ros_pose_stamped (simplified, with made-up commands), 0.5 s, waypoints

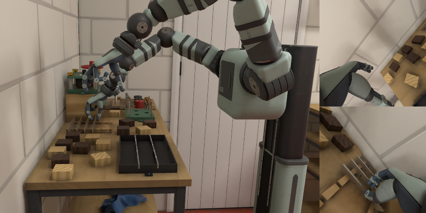R 610 -293 51, 1 -1 -100, 100 0 1, 13, tips 13 26 105, 20 52 106, 6 52 105, -8 33 56. L 540 155 254, 0 0 -100, -100 0 0, 81, tips 13 11 103, 20 -89 104, 6 -89 105, -8 -34 56. Base. Camera 489 1058 404, -12 -97 -22, -99 11 3
right_pose: {position: {x: 0.6102, y: -0.2926, z: 0.0510}, orientation: {x: 0.707, y: 0.707, z: -0.001, w: 0.004}}
right_gripper: {position: 0.0133}
right_thumb: {thumb_x: 0.0129, thumb_y: 0.0265, thumb_z: 0.1046}
right_index: {index_x: 0.0198, index_y: 0.0524, index_z: 0.1058}
right_middle: {middle_x: 0.0056, middle_y: 0.0524, middle_z: 0.1052}
right_ring: {ring_x: -0.0083, ring_y: 0.0335, ring_z: 0.0556}
left_pose: {position: {x: 0.5404, y: 0.1550, z: 0.2537}, orientation: {x: 0.707, y: -0.707, z: -0.001, w: 0.000}}
left_gripper: {position: 0.0806}
left_thumb: {thumb_x: 0.0126, thumb_y: 0.0106, thumb_z: 0.1032}
left_index: {index_x: 0.0197, index_y: -0.0889, index_z: 0.1043}
left_middle: {middle_x: 0.0055, middle_y: -0.0895, middle_z: 0.1053}
left_ring: {ring_x: -0.0083, ring_y: -0.0336, ring_z: 0.0559}
base: {forward: 0.0000, left: 0.0000, turn_left: 0.000}

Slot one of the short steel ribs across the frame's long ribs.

right_pose: {position: {x: 0.6120, y: -0.2907, z: 0.0294}, orientation: {x: 0.708, y: 0.707, z: 0.000, w: 0.005}}
right_gripper: {position: 0.0128}
right_thumb: {thumb_x: 0.0130, thumb_y: 0.0267, thumb_z: 0.1046}
right_middle: {middle_x: 0.0057, middle_y: 0.0525, middle_z: 0.1051}
right_ring: {ring_x: -0.0082, ring_y: 0.0335, ring_z: 0.0550}
left_pose: {position: {x: 0.5403, y: 0.1549, z: 0.2537}, orientation: {x: 0.707, y: -0.707, z: -0.001, w: 0.000}}
left_thumb: {thumb_x: 0.0126, thumb_y: 0.0103, thumb_z: 0.1033}
left_index: {index_x: 0.0192, index_y: -0.0890, index_z: 0.1043}
left_middle: {middle_x: 0.0056, middle_y: -0.0895, middle_z: 0.1053}
left_ring: {ring_x: -0.0084, ring_y: -0.0333, ring_z: 0.0564}
base: {forward: 0.0000, left: 0.0001, turn_left: 0.000}
